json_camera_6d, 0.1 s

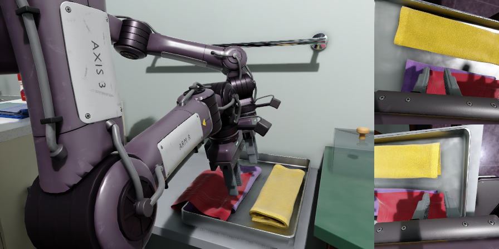R 109 139 631, 24 91 33, -39 41 -83, 28. L 193 95 802, 22 97 11, -36 19 -91, 28. Base. Camera 1104, -4 -97 -25
{"right": {"position": [0.109, 0.139, 0.631], "rotation": [0.889, -0.069, -0.453, -0.390, 0.406, -0.827], "gripper": 0.028}, "left": {"position": [0.193, 0.095, 0.802], "rotation": [0.905, -0.164, -0.394, -0.362, 0.191, -0.912], "gripper": 0.028}, "base": [0.000, 0.000, 0.000]}

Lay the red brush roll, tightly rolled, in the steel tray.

{"right": {"position": [0.108, 0.138, 0.632], "rotation": [0.933, -0.107, -0.342, -0.280, 0.381, -0.881], "gripper": 0.025}, "left": {"position": [0.192, 0.094, 0.803], "rotation": [0.943, -0.180, -0.280, -0.250, 0.175, -0.952], "gripper": 0.025}, "base": [0.000, 0.000, 0.000]}
